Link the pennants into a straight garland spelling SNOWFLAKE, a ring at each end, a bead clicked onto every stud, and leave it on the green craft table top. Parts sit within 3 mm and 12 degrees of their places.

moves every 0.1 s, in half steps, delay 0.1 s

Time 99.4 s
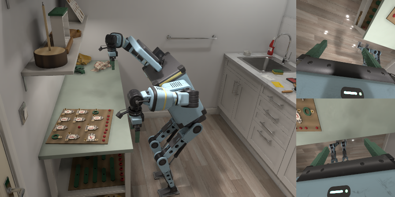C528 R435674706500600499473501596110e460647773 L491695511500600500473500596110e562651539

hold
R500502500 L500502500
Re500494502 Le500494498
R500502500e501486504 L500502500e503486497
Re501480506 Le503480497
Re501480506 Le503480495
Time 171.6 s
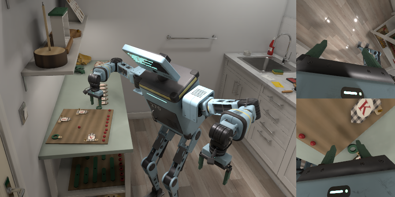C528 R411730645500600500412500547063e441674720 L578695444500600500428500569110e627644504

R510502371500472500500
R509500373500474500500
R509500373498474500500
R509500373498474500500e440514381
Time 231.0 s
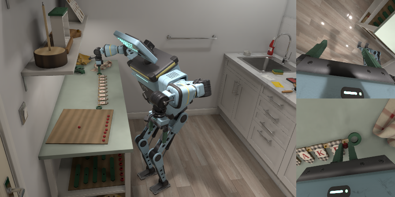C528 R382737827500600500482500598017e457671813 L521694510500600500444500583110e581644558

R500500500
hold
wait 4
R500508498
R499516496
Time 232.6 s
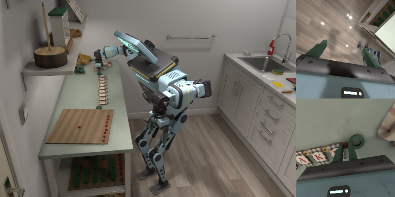C528 R382741826499600500482500598017e457672813 L521695510500600500444500583110e581644558

R500500500
R500494500
R500492500
hold
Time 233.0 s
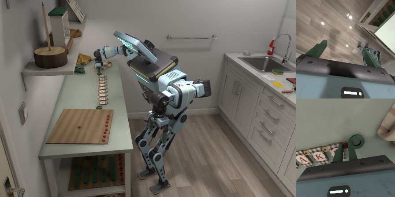C528 R382741826500600500481500598017e457671813 L521695510500600500444500583110e581644558

hold
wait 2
R500504500
R500508500
hold
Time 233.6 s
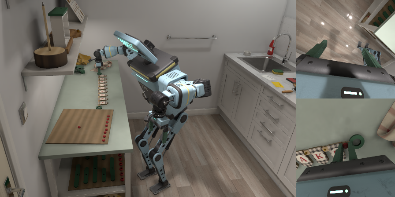C528 R382741826500600500482500598017e457671813 L521694510500600500444500583110e581644558

R500502500500500500516
hold
hold
hold
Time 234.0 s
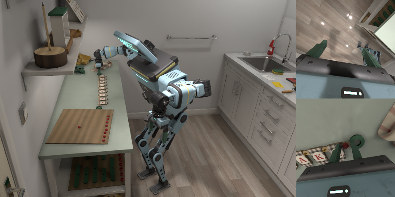C528 R382741826500600500482500598033e456671813 L521694510500600500444500583110e581644558

R500498500
R500486500
R499472498
R499456485
R498448465
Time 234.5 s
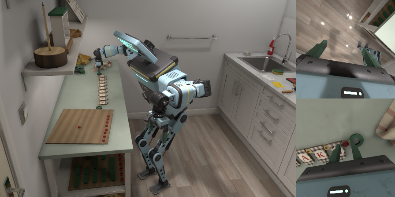C528 R382737825500600500482500598033e457671813 L521694510500600500444500583110e581644558

R495462427e506498501
R490484395
R487496380
R488500376
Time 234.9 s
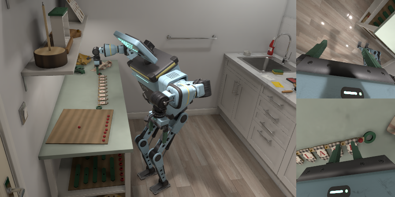C528 R381730808500600500482500598033e458670813 L521695510500600500444500583110e581644558

R491500374
R491500374
R490502376e452518485
R490502376
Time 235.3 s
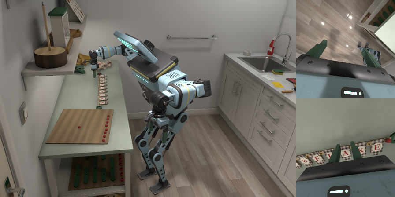C528 R380730782500600500482500598033e452670811 L521694510500600500444500583110e581644558

R490500376
R492500377
R494500375
R497500374500500502500
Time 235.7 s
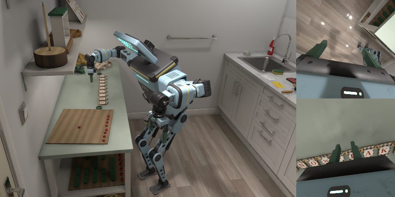C528 R378730755500600500482500598033e439674806 L521694510500600500444500583110e581644558

R502502377
R507500376
R511500377498500500500
R514500378e434516433
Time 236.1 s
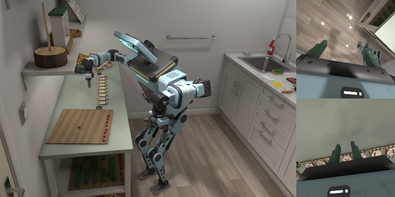C528 R380730728500600500482500598033e424679794 L521694510500600500444500583110e581644558

R523502378
R528498379
R538500384
R547500386
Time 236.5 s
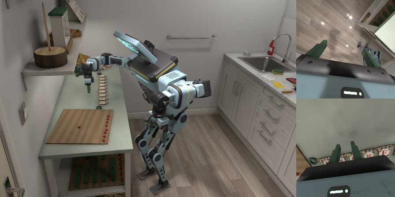C528 R386730703500600500482500598033e411683778 L521694510500600500444500583110e581645558

R558500393
R566500396
R571500398e470510409
R573500400e475506404
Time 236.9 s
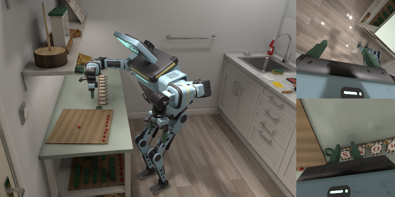C528 R399730680500600500482500598033e402686759 L521695510500600500444500583110e581645558

R573500398e480504395
R571502400e487506390
R571500400e496506388
R573498400e504504386
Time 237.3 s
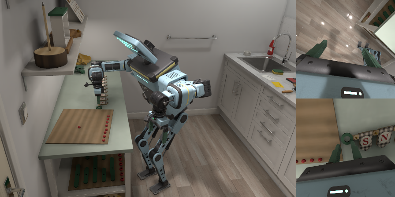C528 R415730659500600501482499598033e398688736 L521695510500600500444500583110e581644558

R573500400e513504382
R571502402498500501500e520502390
R562506412e525504401
R549512431e524504424
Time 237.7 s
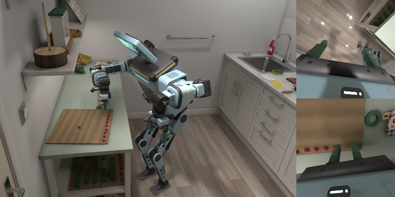C528 R431731638500600500482500598033e401688711 L521695510500600500444500583110e581644558

R530520460
R512522482
R503516495
hold
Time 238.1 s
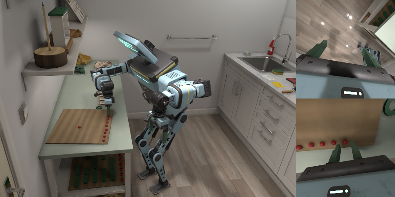C528 R437735631500600500482500598033e405690700 L521695510500600500444500583110e581644558

hold
hold
hold
R498512500
R499524498
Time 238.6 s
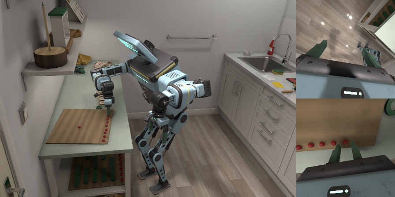C528 R437735631500600500482500598033e405690700 L521694510500600500444500583110e581644558

R498530500
R500526500
R500516500
hold
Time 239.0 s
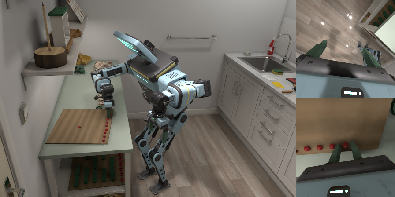C528 R437741630500600500482500598033e406693701 L521695510500600500444500583110e581644558

hold
R500500500
hold
R500500500500500500468
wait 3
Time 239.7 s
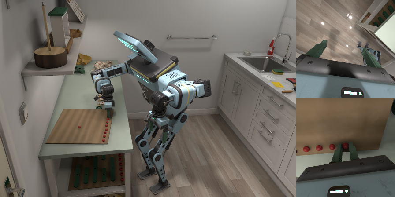C528 R437741630500600500482500598017e406694701 L521695510500600500444500583110e581644558

hold
hold
R500494500
R498482500
R494464507
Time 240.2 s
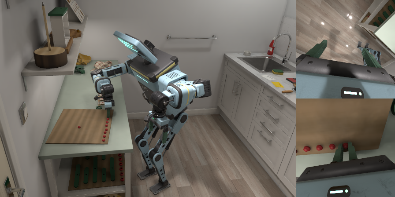C528 R437740630500600500482500598017e406694701 L521695510500600500444500583110e581644558

R486448517
R468452542
R446472572
R433492593e473490607
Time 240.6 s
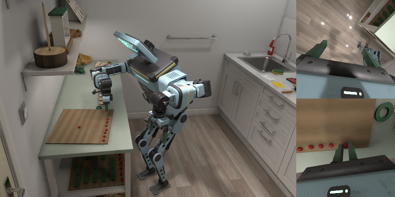C528 R432731637500600499482501598017e403689705 L521695510500600500444500583110e581644558

R427498600
R427500600
R427502600502500499500
R428500598
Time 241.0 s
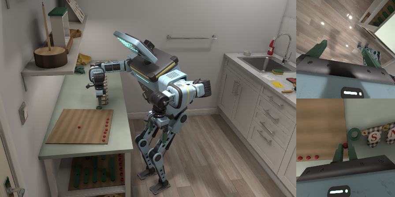C528 R416730658500600499482501598017e398688729 L521695510500600500444500583110e581644558

R428498598
R427500600e519486603
R427502600e524484598
R431500603e530484591
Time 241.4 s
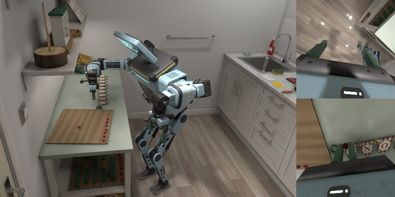C528 R399730678500600499482501598017e400687752 L521695510500600500444500583110e581644558

R438500607
R447500611
R456500615
R468500618
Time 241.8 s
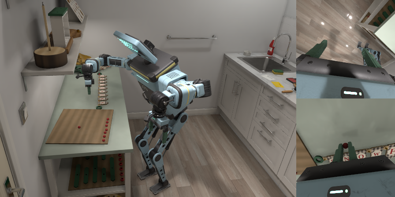C528 R386730701500600499482501598017e408684772 L521695510500600500444500583110e581644558

R478500620
R484500621
R489500623
R496500622
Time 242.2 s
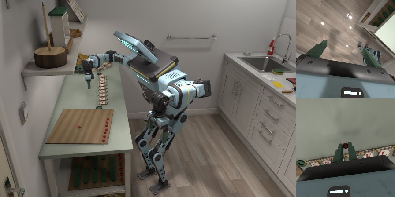C528 R381731727500600499482501598017e420680790 L521695510500600500444500583110e581644558

R502498624502500499500
R508498623
R510500624e579478547
R512500624e575482538
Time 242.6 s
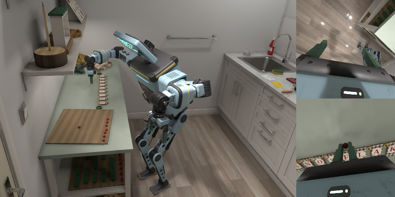C528 R381730753500600500481500598017e436675803 L521695510500600500444500583110e581644558

R512500622e569486531
R514500623
R514500623
R515500621
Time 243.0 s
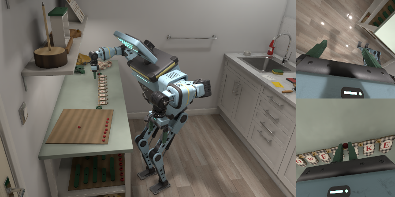C528 R383730780500600500482500598017e451671811 L521694510500600500444500583110e581644558

R514500623
R511508609e531498507
R510520589e519502505
R507530557e510504502
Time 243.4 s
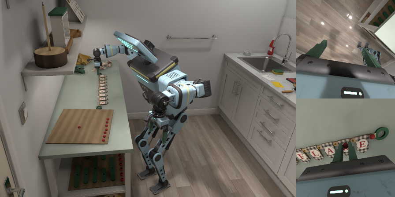C528 R385732804500600500482500598017e460669814 L521695510500600500444500583110e581644558

R502532525e502502500
R499522504e498502500
R500510498e500502500
hold
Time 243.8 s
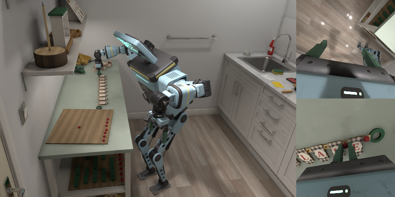C528 R385737809500600500482500598017e461669814 L521695510500600500444500583110e581644558

R500500500
hold
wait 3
R500506498
R501512496
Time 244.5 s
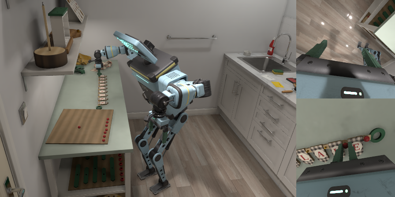C528 R385737809500600500482500598017e461670814 L521694510500600500444500583110e581644558

R501516496
R500516498
R500516500
R500516500
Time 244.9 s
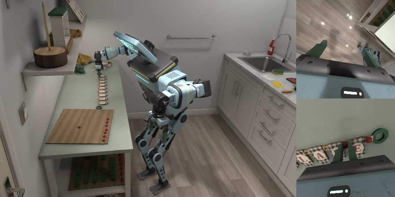C528 R385740809500600500482500598017e461670814 L521695510500600500444500583110e581644558

R500518500
R500522500
hold
hold
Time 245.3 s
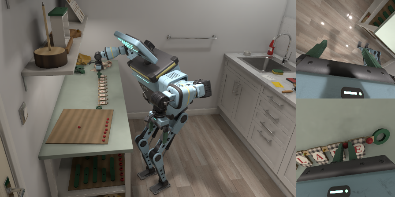C528 R385741809499600500482500598017e461670814 L521695510500600500444500583110e581644558

R500514500
R500506500
R500500500
R500494500
R500492500
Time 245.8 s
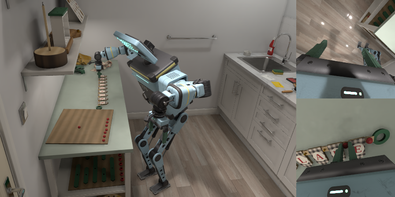C528 R385741809500600500482500598017e461670814 L521695510500600500444500583110e581645558

hold
hold
hold
hold
R500504500
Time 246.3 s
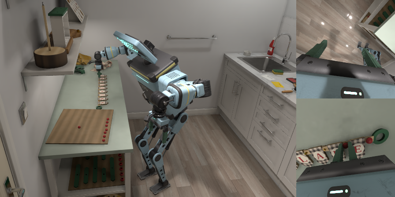C528 R385740809500600500482500598017e461669814 L521694510500600500444500583110e581644558

R500508500
hold
R500502500500500500516
hold
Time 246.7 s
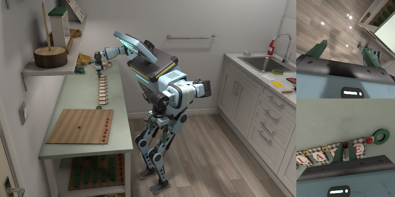C528 R385741809500600500482500598017e461669814 L521694510500600500444500583110e581644558

hold
hold
R500498500
R500486500
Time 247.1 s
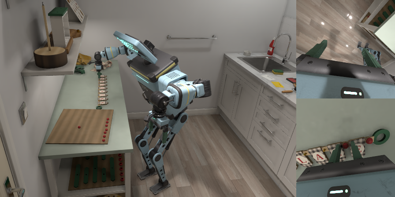C528 R385741809500600500482500598033e461670814 L521695510500600500444500583110e581644558

R501472496
R498456483
R495446462e500498500
R491462424e486502497
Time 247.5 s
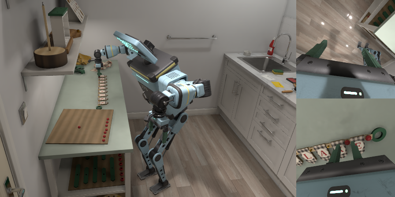C528 R385734806499600500482500598033e461668814 L521694510500600500444500583110e581644558

R489484391e469506493
R486498376e457510490
R484500375e448510486
R487502374e441516482
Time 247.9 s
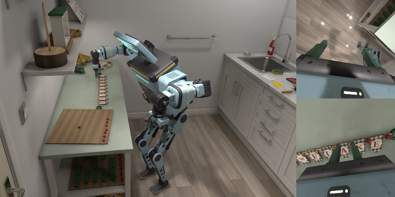C528 R383730783500600500482500598033e456670812 L521694510500600500444500583110e581644558

R487500374
R487500374
R489502374
R489500374
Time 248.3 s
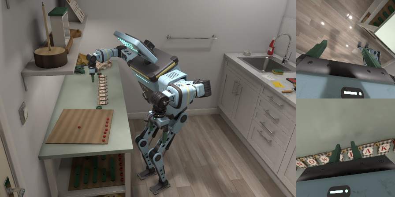C528 R381731756500600501482499598033e442673807 L521695510500600500444500583110e581644558

R493500375
R497500372
R501500373
R507500374498500501500
